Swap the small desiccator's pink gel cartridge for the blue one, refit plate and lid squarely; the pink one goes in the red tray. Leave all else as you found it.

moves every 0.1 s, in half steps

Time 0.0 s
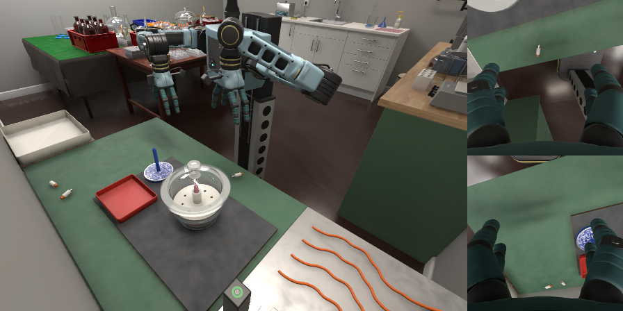C538 R439601465500600500555500417112t519434631i519566631m481566631r481434631e410556536 L501583418500600500445500584112t519566631i519434631m481434631r481566631e569562420

R502498502 L502498502
B500502501
B499508503
R502500502 L502500502 B498517506
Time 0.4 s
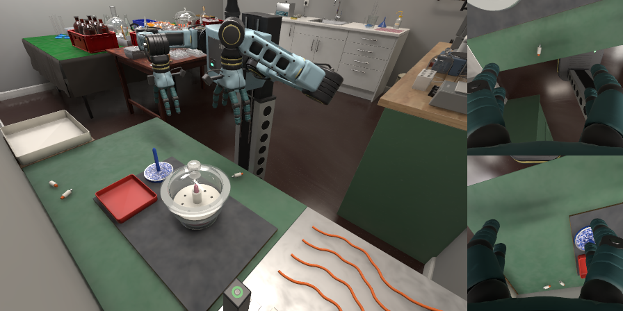C538 R440601464500600500556500417112t519434631i519566631m481566631r481434631e411556535 L503583417500600500445500583112t519566631i519434631m481434631r481566631e571562419

B498527509
B497535513
B496541515
B495547517
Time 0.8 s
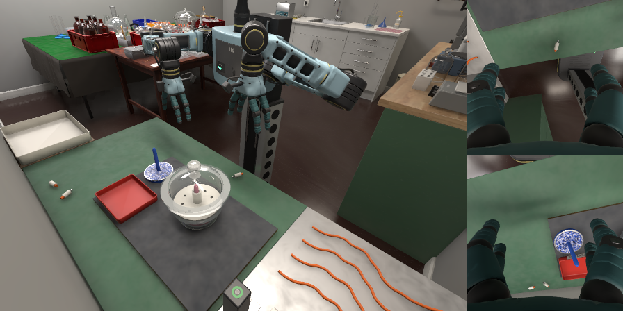C538 R453601449500600500559500419112t519434631i519566631m481566631r481434631e420556520 L518583404500600500441500581112t519566631i519434631m481434631r481566631e584562411

B495552519
B495556521
B494559522
B494561522
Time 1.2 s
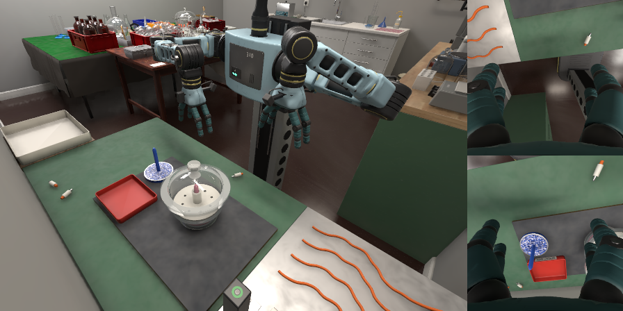C538 R475601426500600500564500423112t519434631i519566631m481566631r481434631e436556496 L542583385500600500436500577112t519566631i519434631m481434631r481566631e606562397

B494562522
B494560522
B494558521
B494554520
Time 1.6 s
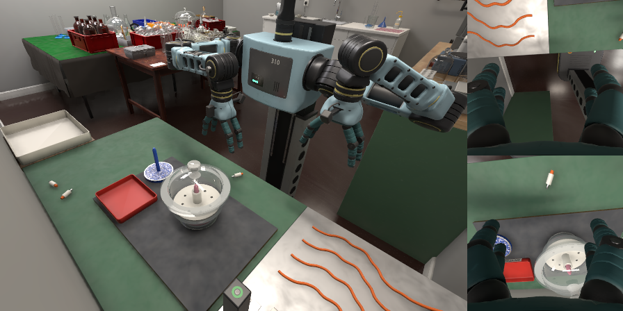C538 R498601404500600500569500427112t519434631i519566631m481566631r481434631e456556472 L568583368500600500432500573112t519566631i519434631m481434631r481566631e632562383

B495550518
B496544516
B497537513
B497529511
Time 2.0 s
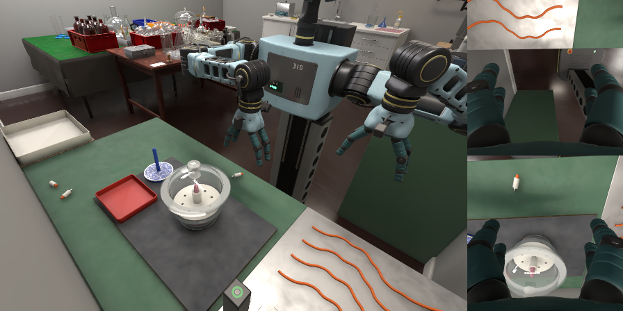C538 R516601389500600501572500430112t519434631i519566631m481566631r481434631e471556454 L587583356500600500428500570112t519566631i519434631m481434631r481566631e651562374

B498521508
R497498506 B499512505
hold
hold
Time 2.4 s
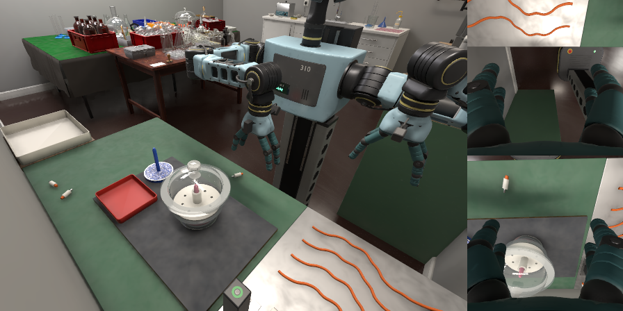C538 R520601386500600500573500431112t519434631i519566631m481566631r481434631e476556449 L592583354500600500427500569112t519566631i519434631m481434631r481566631e657562371

hold
hold
hold
hold
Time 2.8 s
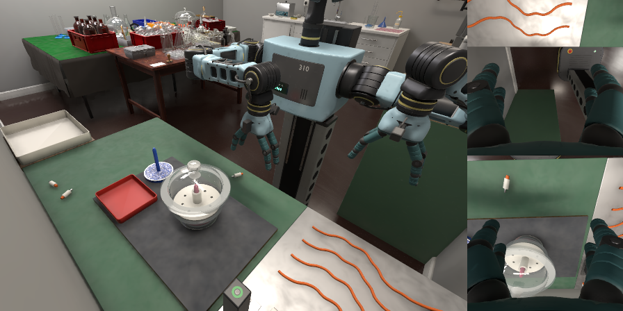C538 R520601386500600500573500431112t519434631i519566631m481566631r481434631e476556449 L591583354500600500428500569112t519566631i519434631m481434631r481566631e657562372

hold
hold
hold
hold
hold
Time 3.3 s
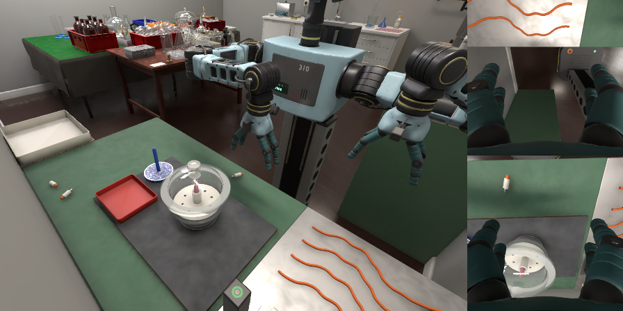C538 R520601386500600500573500431112t519434631i519566631m481566631r481434631e476556449 L591583354500600500428500569112t519566631i519434631m481434631r481566631e657562372

R488496508t500508500i500492500m500492500r500508500
R475494518t500512500i500488500m500488500r500512500
R448488532498498502500t500511500r500511500
R425482546t500511499i500489499m500489499r500511499
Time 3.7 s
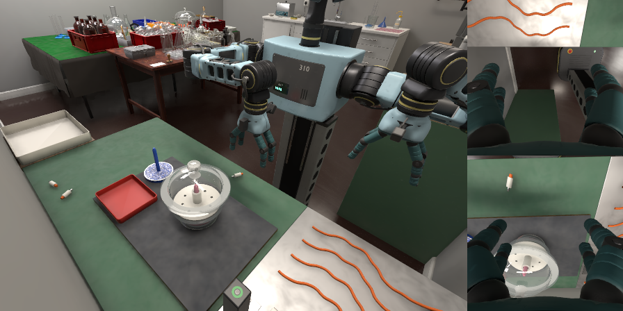C538 R517601388500600500573500431095t519445631i519556632m481556632r481444632e474556451 L591583354500600500427500569112t519566631i519434631m481434631r481566631e657562372

R403476556497496504500t500511500i500489500m500489500r500511500
R390474562497496504500t500511500i500489500m500489500r500511500
R383472567497496504500t500512500i500488500m500488500r500512500
R381472569497496504500t500512500i500489500m500489500r500511500e445494596
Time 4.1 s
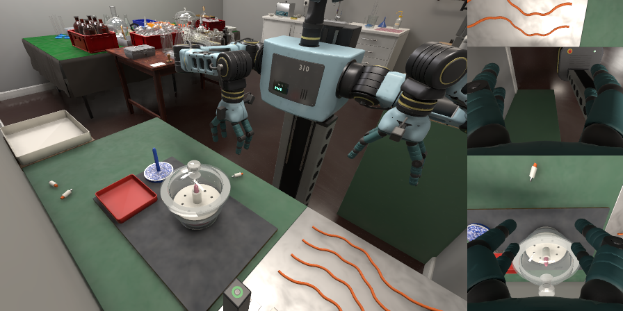C538 R500597397499600498574500433070t519458631i519544631m481544631r481456631e464556463 L591583354500600500427500569112t519566631i519434631m481434631r481566631e657562372

R380472571497496504500t500512500i500489500m500489500r500511500e453488597
R378472570497496504500t500511500i500488500m500488500r500512500
R378472570497496504500t500505500i500489500m500489500r500511500
R379472568497494504500t500504500i500495500m500495500r500505500
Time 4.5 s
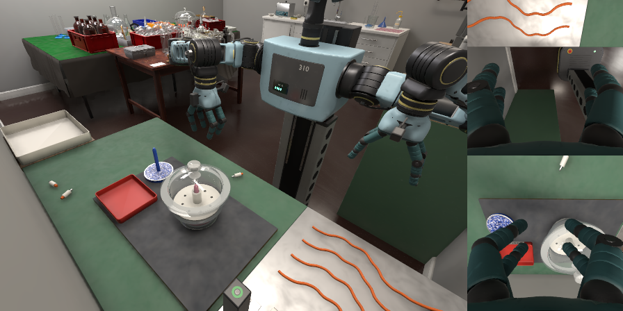C538 R481593407497600496576499435044t519471631i519531631m481531631r481469631e456555480 L591583354500600500427500569112t519566631i519434631m481434631r481566631e657562372

R381470569r500502499
R381472569497496504500t500506499i500494499m500494499r500506499
R385472567499496504500t500501500i500499500m500499500r500501500
R394476561497496504500i500498500m500498500r500501500
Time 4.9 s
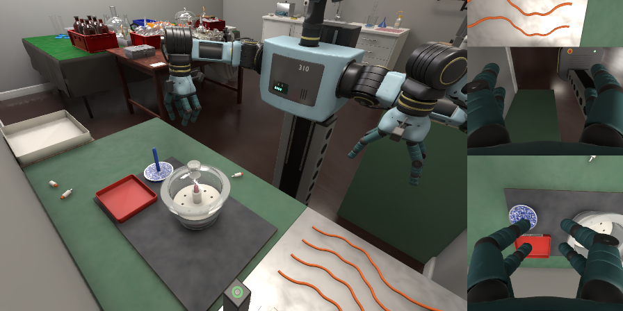C538 R462588417496600494577499437036t519475631i519527631m481527631r481474631e453555494 L591583354500600500427500569112t519566631i519434631m481434631r481566631e657562372

R417480549
R441486537
R466490523
hold
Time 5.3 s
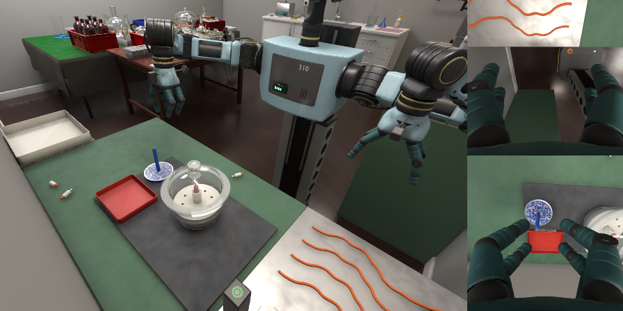C538 R451586424495600493578499438037t519473631i519527631m481527631r481473631e453555500 L591583354500600500427500569112t519566631i519434631m481434631r481566631e657562372

hold
hold
hold
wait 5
L500500500500498502500
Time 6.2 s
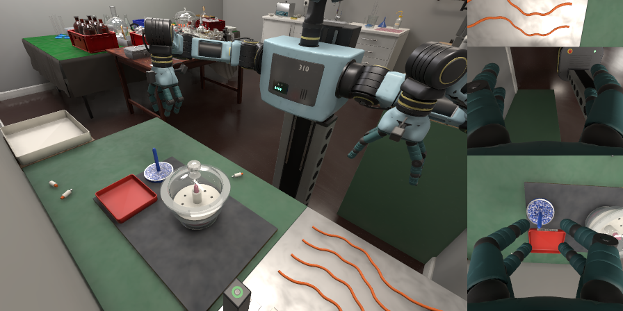C538 R450585424495600493578500438037t519473631i519527631m481527631r481473631e453555501 L591583354500600500427500569112t519566631i519434631m481434631r481566631e657562372

L500502498501496504500
L501504496503494507500
L501506492507492509500
Re500500500 L500508490508490514500e503522507
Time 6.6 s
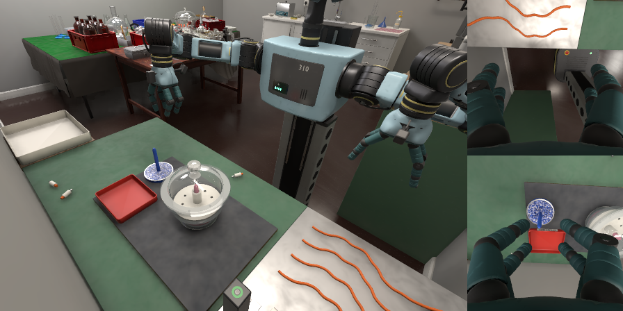C538 R450585424495600493578500438037t519473631i519527631m481527631r481473631e453555501 L591584353496600502425496566112t519566631i519434631m481434631r481566631e658563373

L496512487509486518500e501534506
L493514485512484522500e499542506
L487518483514484525500e497544506
L479522482517486529500e493550505
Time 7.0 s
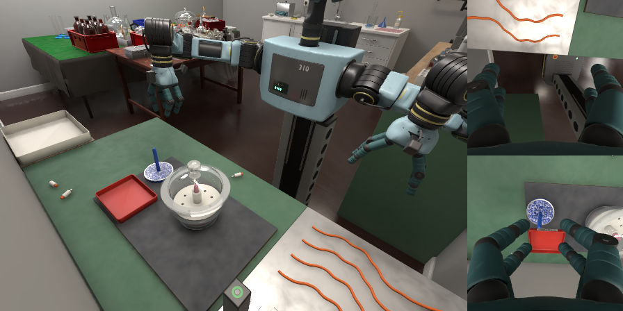C538 R450585424495600493578500438037t519473631i519527631m481527631r481473631e453555501 L590586351486599508422484560112t519566631i519434631m481434631r481566631e659569374

L469526480519486532500e487558502
L456528482520488536500e480564499
L440528484522490538500e469570493
L423526489524496539500e456570484
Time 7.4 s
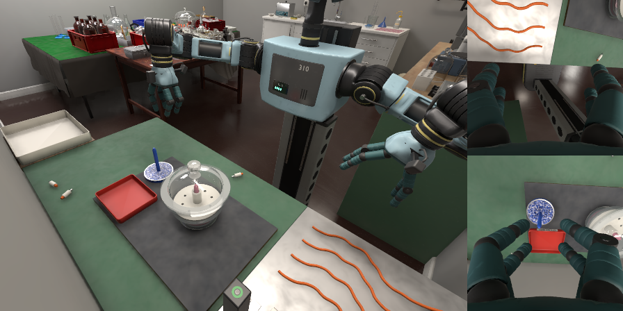C538 R450585424495600493578500438037t519473631i519527631m481527631r481473631e453555501 L582591347465592518423461550112t519566631i519434631m481434631r481566631e656579374

L404522494523500541500e441572478
R501500504 L382516502523506541500e426568469
L362508511522512538500e409562462
L346496524520518536500e394550455
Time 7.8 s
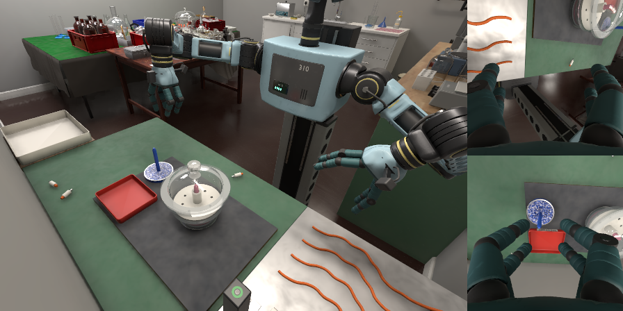C538 R450585424495600493578500438037t519473631i519527631m481527631r481473631e453555501 L563594348448579532435439546112t519566631i519434631m481434631r481566631e646589370

L333482538515524533500e381534449
L324470553509528528500e373516448
L322460567504532523500e365496446
L326454582497534518500e363472448
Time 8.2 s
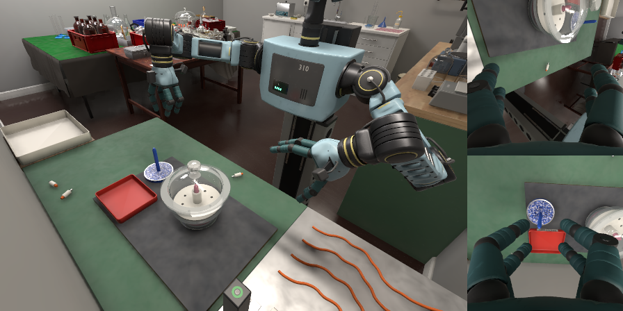C538 R450585424495600493578500438037t519473631i519527631m481527631r481473631e453555501 L535589356444569545453428551112t519566631i519434631m481434631r481566631e626593361

L334452593490536512500e364450452
L347452601481534507500e369432459
L363456602473532502500e376412467
L378464597466528498500e384398476
